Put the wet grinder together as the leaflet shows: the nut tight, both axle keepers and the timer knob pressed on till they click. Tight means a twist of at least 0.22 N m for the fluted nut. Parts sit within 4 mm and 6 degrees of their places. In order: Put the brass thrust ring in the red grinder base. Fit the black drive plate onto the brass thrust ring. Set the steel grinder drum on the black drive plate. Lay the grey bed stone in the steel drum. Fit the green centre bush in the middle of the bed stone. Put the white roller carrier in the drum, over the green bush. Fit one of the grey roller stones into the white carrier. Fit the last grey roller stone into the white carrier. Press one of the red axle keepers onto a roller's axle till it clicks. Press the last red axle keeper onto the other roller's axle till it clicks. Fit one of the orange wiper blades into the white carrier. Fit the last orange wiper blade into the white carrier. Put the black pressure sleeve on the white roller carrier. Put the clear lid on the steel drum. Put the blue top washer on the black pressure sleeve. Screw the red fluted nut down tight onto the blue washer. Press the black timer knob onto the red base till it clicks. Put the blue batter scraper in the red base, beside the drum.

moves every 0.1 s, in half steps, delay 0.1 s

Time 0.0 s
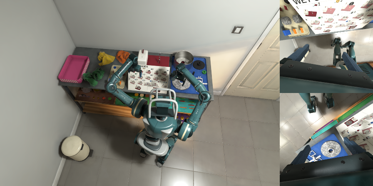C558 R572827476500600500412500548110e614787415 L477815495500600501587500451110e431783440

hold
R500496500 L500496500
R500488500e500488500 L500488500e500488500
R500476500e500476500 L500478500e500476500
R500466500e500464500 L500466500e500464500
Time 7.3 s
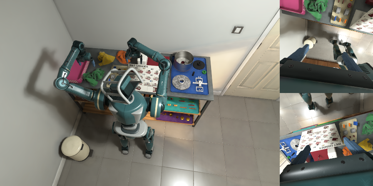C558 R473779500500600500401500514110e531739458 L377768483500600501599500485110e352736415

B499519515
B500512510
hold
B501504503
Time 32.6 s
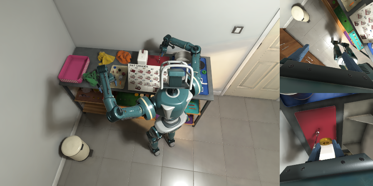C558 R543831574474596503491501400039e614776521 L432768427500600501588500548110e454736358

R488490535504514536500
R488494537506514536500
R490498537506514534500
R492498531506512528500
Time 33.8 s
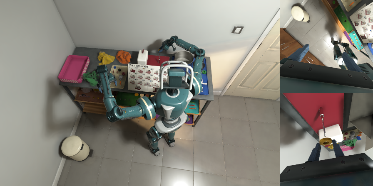C558 R540830585440579516475500403039e622784520 L432768426500600501588500548110e454736358

R496568498
R498580498
R500582498
R502576498
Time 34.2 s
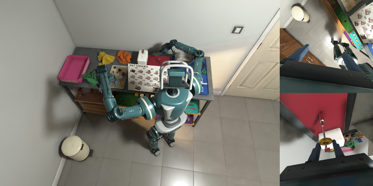C558 R539842585440578516475500403039e621789521 L432768427500600501588500548110e454736358

R502556500
R500538500
R500532500
R500532498
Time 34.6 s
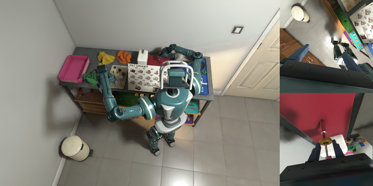C558 R539855585440578516475500403039e620795521 L432768427500600501588500548110e454736358

R500532498
R500528500
R500536500
R500544500
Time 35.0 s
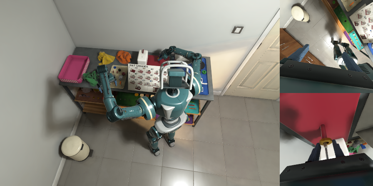C558 R539861585440578516475500403039e619798521 L432768427500600501588500548110e454736358

R498566496
R496566496
R496554496
R496536496
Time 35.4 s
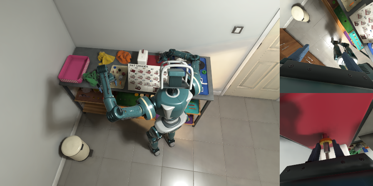C558 R540873586440578516475500403039e616804521 L432768427500600501588500548110e454736358

R496516496
hold
hold
R496506496498498500510
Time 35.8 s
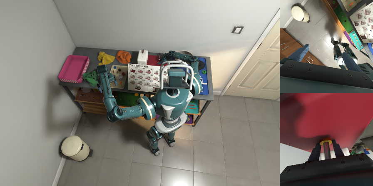C558 R540877586439578516475501403039e615807521 L432768426500600501588500548110e454736358

hold
hold
R500504500
R504500500
R516482497
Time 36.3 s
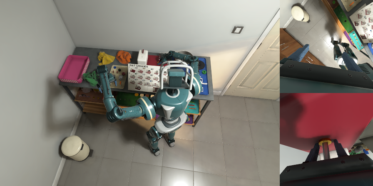C558 R539877585439578516475500403049e615807521 L432768426500600501588500548110e454736358

R534460494
R550440493500502500500
R564436494500504500500
R581440507500510500500
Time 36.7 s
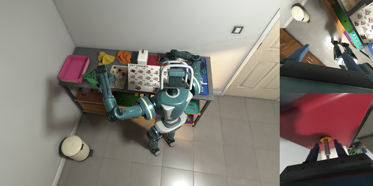C558 R547868584440578516474500403049e626800519 L432768426500600501588500548110e454736358

R597446520498516500505
R606450528498518500500
R606450530500518500500
R606452532500520500500e546476473
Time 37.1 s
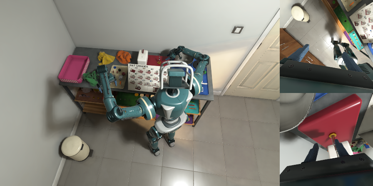C558 R567857588442578522464500407054e638795513 L432768427500600501588500548110e454736358

R606452532500520500500
R608458528500520500500
R614464523500520500500
R615476515500520500500
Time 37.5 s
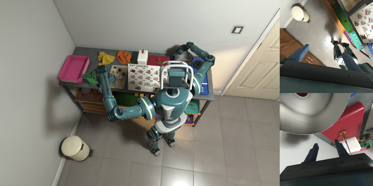C558 R589848594445578530451500413054e647792507 L432768427500600501588500548110e454736358

R619488507500522500500
R620504499500522500500
R616516493500520500500
R615528487500520500500
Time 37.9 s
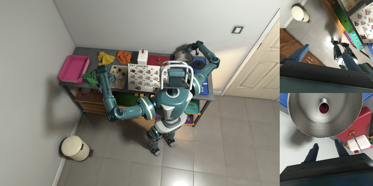C558 R611846595450578537440499420054e653792501 L432768426500600501588500548110e454736358

R613536481500520500500
R613540477500520500500
R611540477500520498500
R611546477500520498500
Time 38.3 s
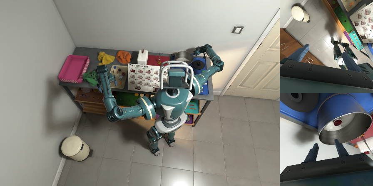C558 R637854591456578545428499431054e660793492 L432768426500600501588500548110e454736358

R603556480500520500500
R575578485500522500500
R546596491500522500500
R520592497500518498500
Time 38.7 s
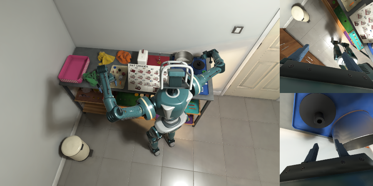C558 R655864587462578550419499441054e661794491 L432768426500600501588500548110e454736358

R508568500500512498500
R502540500
R500514500500502500500
R500500500
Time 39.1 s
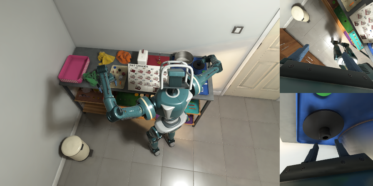C558 R657880587467578554414500448054e658799495 L432768427500600501588500548110e454736358

hold
hold
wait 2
R498500500
hold
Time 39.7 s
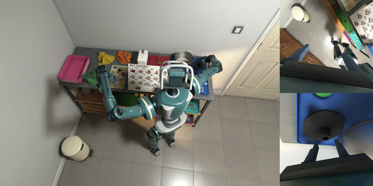C558 R657879587467578554414499449054e658799495 L432768427500600501588500548110e454736358

hold
hold
R500518500
R500534500
R498544500502500498500e481518519
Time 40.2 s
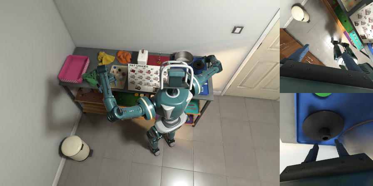C558 R657882587467578554414499449054e657801496 L432768426500600501588500548110e454736358

R500542500
R500524502
hold
R500500500500502500500
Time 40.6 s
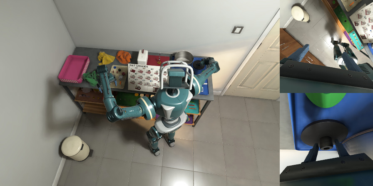C558 R657888587468577555414500449054e654803499 L432768427500600501588500548110e454736358

R500500498500502500460
R500500500500500500460
R500500500500500500460
R500502500500500500460
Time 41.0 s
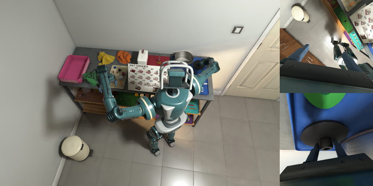C558 R657888587468577555414500449043e654803499 L432768426500600501588500548110e454736358

R500502500500500500490
R500502500500500500490
R500502500500500500490
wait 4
R500478500
R500452500500498500500
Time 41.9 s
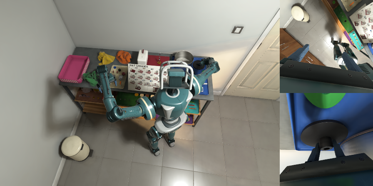C558 R657888587468577555414500449040e654803499 L432768426500600501588500548110e454736358

R498420502500492500500
R494402500500486502500
R492390502500484502500
R486388503500484502500
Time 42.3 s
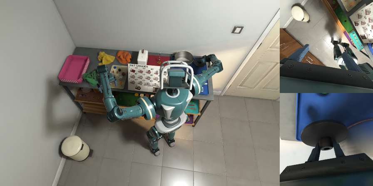C558 R656874587466578553416500445040e659796494 L432768427500600501588500548110e454736358

R468392506500484500500
R448398509500482500500
R427416514500480500500
R413432519500482502500
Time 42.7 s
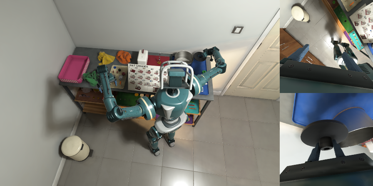C558 R651852588460578548424500436040e663792489 L432768426500600501588500548110e454736358

R403440522500484502500
R399442522500484500500
R399444522502482500500
R397446520502482502500
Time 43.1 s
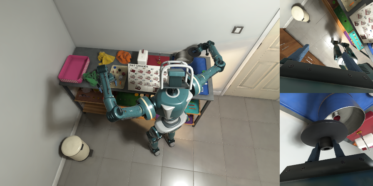C558 R632839592454578543432500427040e660791493 L432768427500600501588500548110e454736358

R397450518500484502500
R395450518500484500500
R395458512500482500500e456480541
R392466506500482500500
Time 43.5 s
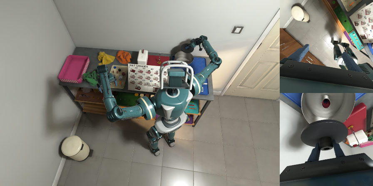C558 R611828596449578537441500419040e652789502 L432768427500600501588500548110e454736358

R388474499500482500500
R387484491500482500500
R387494485500482502500
R389504481500482502500
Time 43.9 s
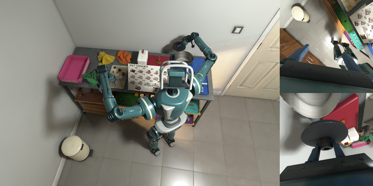C558 R585822596444578529454500411040e642786511 L432768427500600501588500548110e454736358

R386508477500482502500
R388510475500482500500
R390510475500482500500
R392512474500482500500
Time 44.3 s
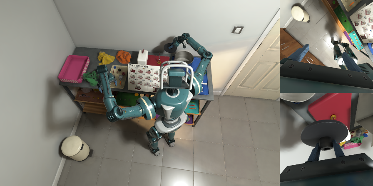C558 R561824591441578521466500406040e632786516 L432768427500600501588500548110e454736358

R405508480502486500500
R421510483502490500500
R445522487
R463538490
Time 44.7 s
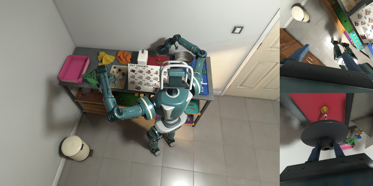C558 R542827587439578516475501403040e623787520 L432768427500600501588500548110e454736358

R484560495e490516505
R496576498
R502578500
R502562500
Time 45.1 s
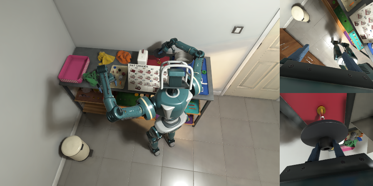C558 R539838586439578516475501403040e622790521 L432768427500600501588500548110e454736358

R500534500
hold
hold
hold
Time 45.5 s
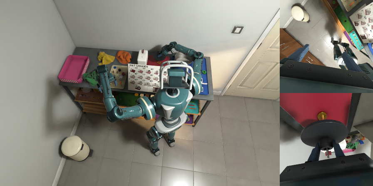C558 R539847586439578516475501403040e621794521 L432768427500600501588500548110e454736358

hold
hold
R502498500
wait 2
R500498500
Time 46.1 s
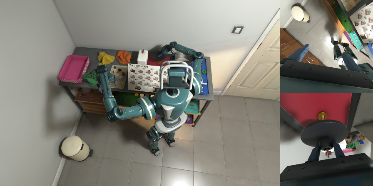C558 R539846586439578516475501403040e621793521 L432768427500600501588500548110e454736358

hold
R500500500
R500512498
R500524496498498500500
R500528496
R500526498
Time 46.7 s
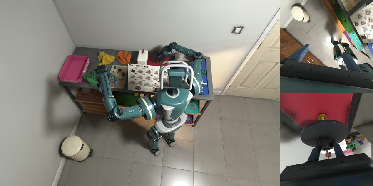C558 R539850586439578515476500403040e621795521 L432768427500600501588500548110e454736358

R500528500
R500530500
R500528500
R500526500
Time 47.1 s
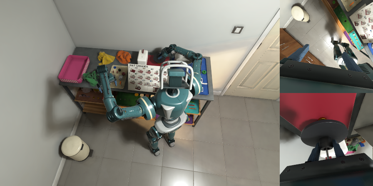C558 R539856586439578515476500403040e620797521 L432768427500600501588500548110e454736358

R502532498
R500538498
R500556498
R498562500
